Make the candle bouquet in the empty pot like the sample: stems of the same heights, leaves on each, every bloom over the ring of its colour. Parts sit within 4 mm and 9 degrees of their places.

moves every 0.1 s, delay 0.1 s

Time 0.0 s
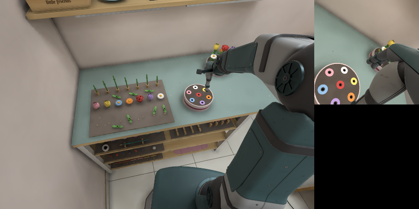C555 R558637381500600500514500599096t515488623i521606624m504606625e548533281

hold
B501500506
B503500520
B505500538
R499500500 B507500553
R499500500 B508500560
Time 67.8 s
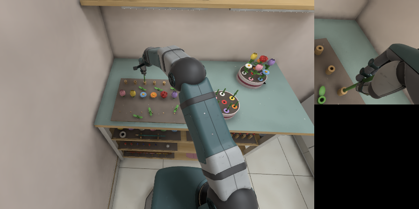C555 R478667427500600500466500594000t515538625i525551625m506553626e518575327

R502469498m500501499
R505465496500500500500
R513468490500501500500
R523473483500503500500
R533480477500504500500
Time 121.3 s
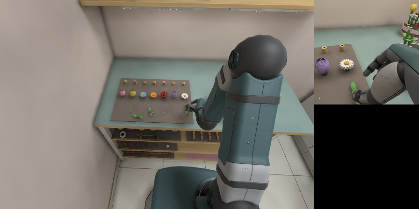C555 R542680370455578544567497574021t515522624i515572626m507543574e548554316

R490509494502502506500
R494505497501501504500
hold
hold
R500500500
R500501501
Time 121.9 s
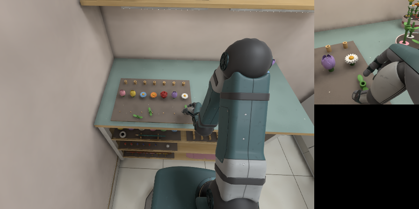C555 R539682369452574546569500572021t515522624i515572626m507543574e547557319

R502506506500500500500
R505512511500501500500
R507516514
R506516514500501500500
R504516508500501500500
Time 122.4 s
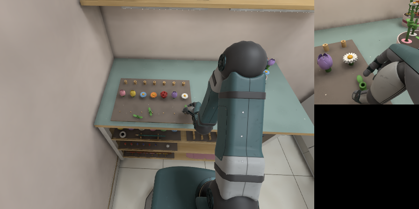C555 R541687373452574547570500571021t515522624i515572626m507543574e548563324

R502514503
R501508500
hold
hold
R500501500t500506500i500493500
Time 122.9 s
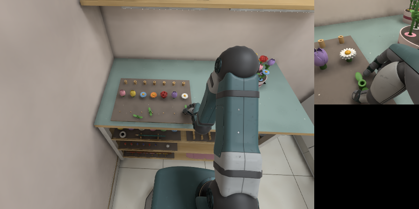C555 R542692375453574547571500571021t515522624i515572626m507543574e548567326

hold
Ri500493500
Rt500505500i501492499
Ri501492499
Rt499504500i500493500
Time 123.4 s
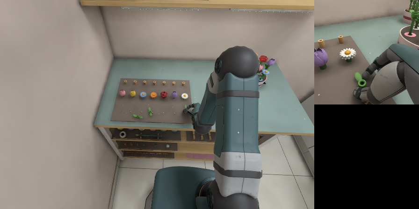C555 R542692375453574547571500571010t516528624i516563626m507543574e548567327

Rt499504500i500495500
Rt499505500i500495500
Rt499505500i501494500
Rt499503499i500497499
Rm500500499
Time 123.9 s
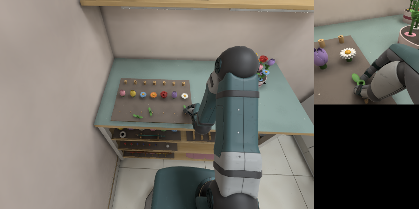C555 R542692375452574547571500571004t516532625i516557627m507543574e548567327

Rm500500498
hold
hold
R504490499500501500500
R509480498500502500500
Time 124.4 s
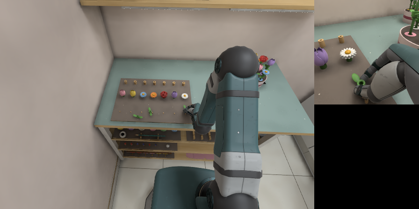C555 R542692375453574547571500571004t516531625i516557626m507543572e549566325

R520475495500505500500
R531473493500507500500
R537473491500509500500
R540473489500510500500
R542473489500511500500
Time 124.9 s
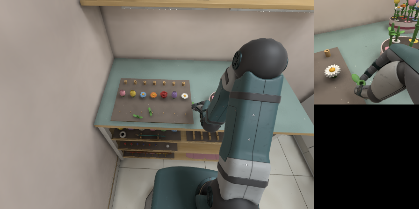C555 R556678371459574553579500562004t515531624i516557626m507543572e556552313

R543473489500511500500
R543473489500511500500
R543473489500511499500
R543474489500511499500
R543474489500511500500
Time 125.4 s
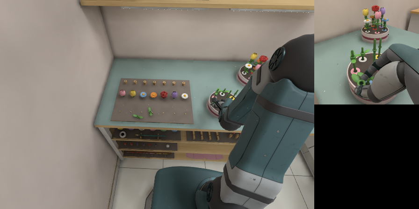C555 R579663366470574560590500544004t515531624i516557626m507543572e561541295

R542476489500510500500
R540480490500510500500
R532492492500507500500
R521504494499505499500
R511506497
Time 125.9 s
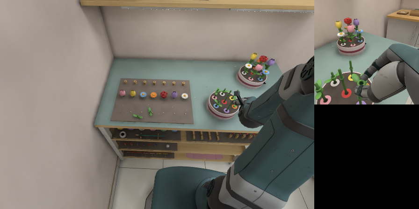C555 R598654361480574564596500529004t515531624i516557626m507543572e563537287

R504503499500501500500
hold
hold
R494503506500498500500
R488505511500496500500
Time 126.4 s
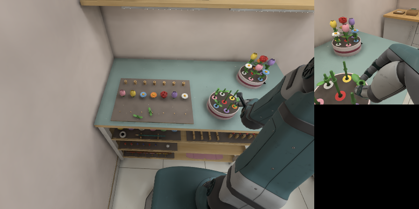C555 R600656361481574564596500528004t515531624i516557626m507543572e564538288

R489509510
R494512505500498500500
R498513502
R499514501
R500516501
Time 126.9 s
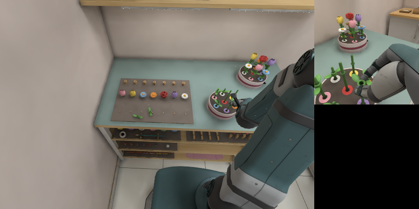C555 R596662365479574563595500532004t515531624i516557626m507543572e567542295

R500516500
R500511500
hold
hold
hold
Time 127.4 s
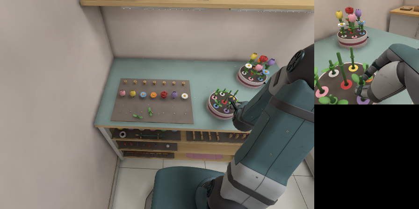C555 R596667365478574563595500532004t515531624i516557626m507543572e569545299

Rt500501500i500499500
Rt500499500i500499500
Rt500498500i500502500
Rt500496500i499504500
Rt500494500i499510500m500500501
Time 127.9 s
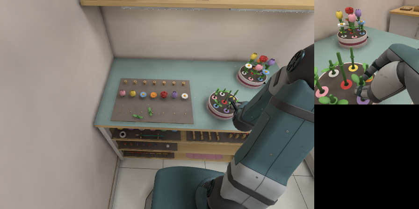C555 R596667365478574563595500532006t515530625i516558626m507543572e569545299

Rt500497500i499508500
Rm500500502
Rt500501500i500501500
R501500497
R502501492500501500500t500501500
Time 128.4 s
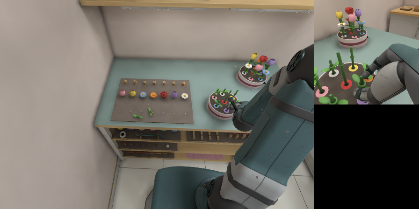C555 R596667365478574563595500532014t515526625i515566626m507543574e569545299

R504501490500502500500
R506500491500502500500
R508500494500503500500
R510500496
R510500498500502500500
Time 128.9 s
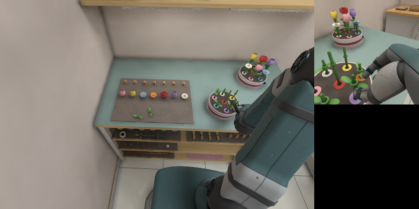C555 R599667361481574564596500528013t515527625i515566626m507543574e571545298

R509500500500502500500
R508500501
R508500503500501500500
R507500504
R506500504
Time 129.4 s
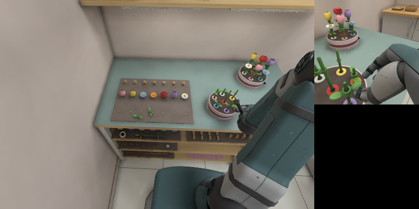C555 R603667361483574565597500526013t515527625i515566626m507543574e572546298

R504500504
R502500502
R501500500
hold
R500500500500500500500
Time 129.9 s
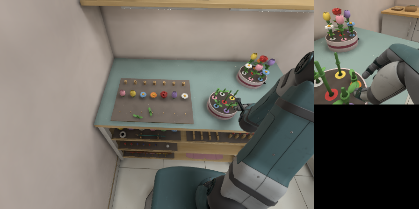C555 R605667362483575564597500525013t515527625i515566626m507543574e572546298

R500493500
R499482500
R492474499500499500500
R481471500500496500500
R468479502500493500500t500490500i500510500
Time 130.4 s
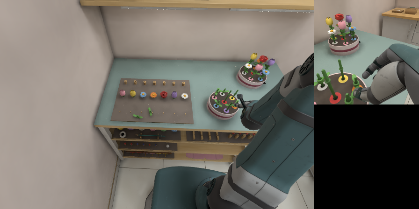C555 R601658362481575564596500528013t515527625i515566626m507543574e566539290

R456495503500490500500
R450508506500488500500
R449513511500488500500
R448514513500487501500
R446514512500487501500
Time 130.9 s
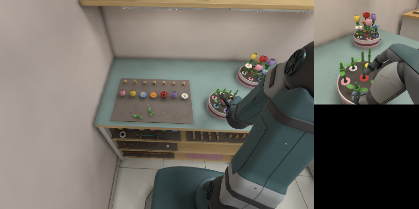C555 R576660366469575559588500547027t515517625i515576626m507543574e558539293

R445514510501486500500
R444514507501486500500
R443514505500486500500
R443514502500486501500
R443514498500486501500
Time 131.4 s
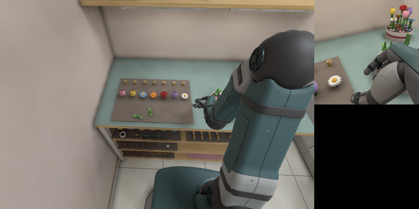C555 R547667369455574549574500568027t515517625i515576626m507543574e549544304

R444514494500486500500
R444514493500486500500
R445514495500486501500
R445514499500486501500
R445514501500486500500
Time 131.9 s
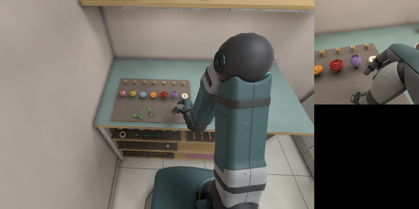C555 R518675366444575536554500584027t515517625i515576626m507543574e536550311

R445514502500487500500
R446514503500488501500
R452512502500489501500
R462509501500492500500
R476506501500495500500
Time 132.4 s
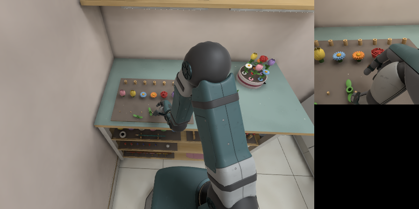C555 R493681367438575524536500593027t515517625i515576626m507543574e522557315

R489503500
hold
hold
R499500500500500500500
R498504504i500501500
R496513510
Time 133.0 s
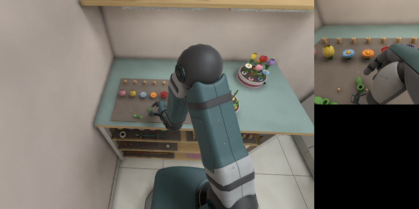C555 R490682367437574522534500594027t515517625i515576626m507543574e520559316

R496520512
R498524508
R500519503
R501509500
hold
